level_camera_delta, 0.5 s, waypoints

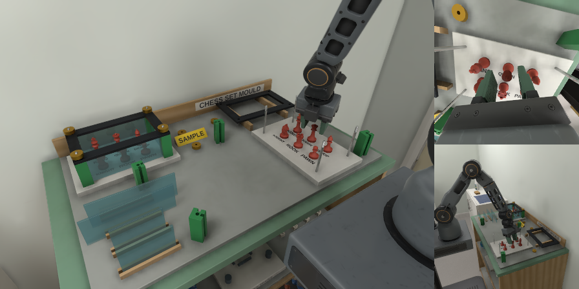R 267 410 662, 15 96 25, 81 2 -59, 41. Base. Camera 495, -1 58 81, 100 1 0

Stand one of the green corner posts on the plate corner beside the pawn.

R443458440494493502500 B500500500
